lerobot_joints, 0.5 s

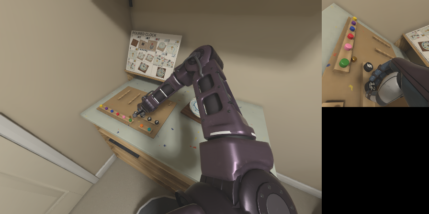R joints -66 144 29 105 35 -36 110, 555 -202 38, 7 0 -100, 100 -6 7, 17, tips 13 23 104, 21 52 105, 6 52 105, -8 35 48, -18 34 43. Torso joints 605. Base. Head -34 44. Camera 120 -48 531, 60 -40 -69, -56 -83 0
{"j1.pos": -65.6, "j2.pos": 143.7, "j3.pos": 29.0, "j4.pos": 105.5, "j5.pos": 35.4, "j6.pos": -36.5, "j7.pos": 110.3, "grip.pos": 21, "thumb_x.pos": 12.5, "thumb_y.pos": 22.9, "thumb_z.pos": 104.1, "index_x.pos": 20.7, "index_y.pos": 52.3, "index_z.pos": 104.8, "middle_x.pos": 5.6, "middle_y.pos": 52.0, "middle_z.pos": 105.0, "ring_x.pos": -8.1, "ring_y.pos": 34.6, "ring_z.pos": 48.0, "little_x.pos": -17.9, "little_y.pos": 33.9, "little_z.pos": 43.5, "t1.pos": 604.9, "forward.pos": 0.0, "left.pos": 0.0, "turn_left.pos": 0.0, "pan.pos": -33.9, "tilt.pos": 43.6}

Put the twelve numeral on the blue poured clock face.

{"j1.pos": -56.7, "j2.pos": 137.0, "j3.pos": 26.2, "j4.pos": 109.7, "j5.pos": 42.0, "j6.pos": -35.4, "j7.pos": 100.8, "grip.pos": 2, "thumb_x.pos": 15.6, "thumb_y.pos": 47.8, "thumb_z.pos": 95.0, "index_x.pos": 18.4, "index_y.pos": 40.7, "index_z.pos": 100.8, "middle_x.pos": 4.6, "middle_y.pos": 39.1, "middle_z.pos": 99.2, "ring_x.pos": -9.1, "ring_y.pos": 35.8, "ring_z.pos": 46.7, "little_x.pos": -18.1, "little_y.pos": 35.5, "little_z.pos": 43.0, "t1.pos": 605.1, "forward.pos": 0.0, "left.pos": 0.0, "turn_left.pos": 0.0, "pan.pos": -33.8, "tilt.pos": 43.6}
